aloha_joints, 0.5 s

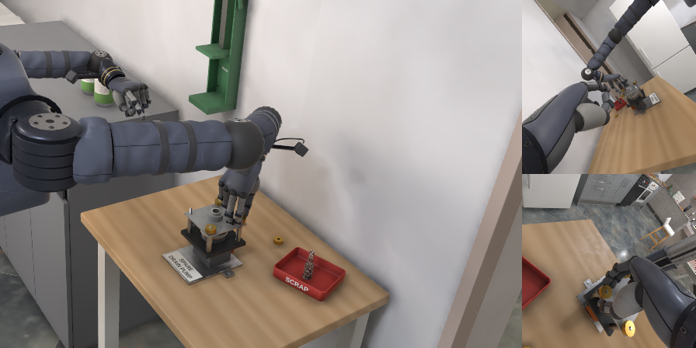R joints 86 18 -107 60 108 -108 -163, 536 -178 132, 0 1 -100, -91 -41 -1, 28, tips 15 25 125, 24 68 125, 6 68 125, -10 40 66, -22 39 60. L joints 40 57 -43 83 141 -72 -88, 502 223 200, 3 -64 -77, -3 77 -64, 0, tips 32 -78 95, 29 -109 121, 6 -40 64, -10 -38 59, -22 -37 55. Torso joints 792. Camera -302 -1082 958, 61 62 -50, 76 -64 12
[0.693, 0.988, -0.759, 1.443, 2.469, -1.258, -1.531, 0.00, 0.032, -0.078, 0.095, 0.029, -0.109, 0.121, 0.006, -0.040, 0.064, -0.010, -0.038, 0.059, -0.022, -0.037, 0.055, 1.509, 0.308, -1.861, 1.040, 1.878, -1.883, -2.840, 0.30, 0.015, 0.025, 0.125, 0.024, 0.068, 0.125, 0.006, 0.068, 0.125, -0.010, 0.040, 0.066, -0.022, 0.039, 0.060, 0.792]

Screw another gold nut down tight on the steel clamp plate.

[0.692, 0.989, -0.758, 1.444, 2.469, -1.257, -1.532, 0.00, 0.033, -0.079, 0.094, 0.029, -0.110, 0.122, 0.006, -0.040, 0.064, -0.010, -0.038, 0.059, -0.021, -0.037, 0.055, 1.528, 0.299, -1.889, 1.129, 1.759, -1.889, -3.008, 0.30, 0.015, 0.025, 0.125, 0.024, 0.068, 0.125, 0.005, 0.068, 0.125, -0.010, 0.040, 0.066, -0.020, 0.038, 0.059, 0.792]
